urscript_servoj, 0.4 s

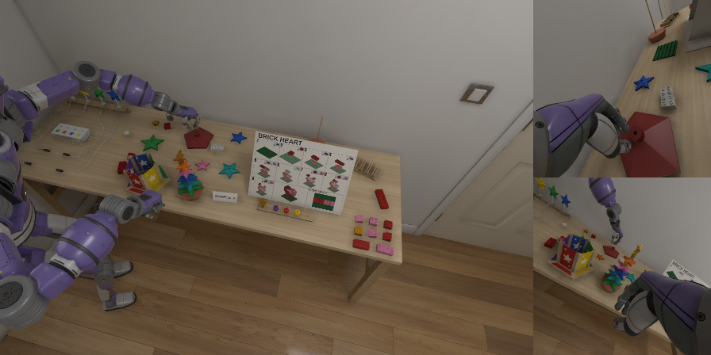R joints 121 74 -101 123 89 -47 -2, 445 -199 972, 0 -1 -100, 64 77 0, 12, tips 15 34 124, 24 61 125, 6 60 125, -10 40 66. L joints 112 42 -121 64 66 -31 59, 663 335 821, 0 0 -100, -98 -21 0, 12, tips 15 -34 125, 24 -60 125, 6 -60 126, -10 -40 66. Torso joints 430. Base. Camera 621 -831 1909, 21 55 -80, 94 -34 2
servoj([2.1112, 1.2887, -1.7619, 2.1411, 1.5527, -0.8265, -0.0367]) # right
rq_move(223) # right
set_thumb([0.015, 0.034, 0.124]) # right
set_index([0.024, 0.061, 0.125]) # right
set_middle([0.006, 0.060, 0.125]) # right
set_ring([-0.010, 0.040, 0.066]) # right
servoj([1.9531, 0.7261, -2.1160, 1.1085, 1.1579, -0.5431, 1.0290]) # left
rq_move(224) # left
set_thumb([0.015, -0.034, 0.125]) # left
set_index([0.024, -0.060, 0.125]) # left
set_middle([0.006, -0.060, 0.126]) # left
set_ring([-0.010, -0.040, 0.066]) # left
set_torso([0.430])
set_base([0.000, 0.000, 0.0000])

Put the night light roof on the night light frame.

rq_move(221) # right
set_thumb([0.015, 0.033, 0.124]) # right
set_middle([0.006, 0.061, 0.126]) # right
set_ring([-0.010, 0.041, 0.065]) # right
servoj([1.9402, 0.7080, -2.1108, 1.0837, 1.1649, -0.5382, 1.0242]) # left
rq_move(150) # left
set_thumb([0.015, -0.017, 0.125]) # left
set_index([0.024, -0.076, 0.125]) # left
set_middle([0.006, -0.076, 0.126]) # left
set_base([0.000, 0.000, -0.0001])
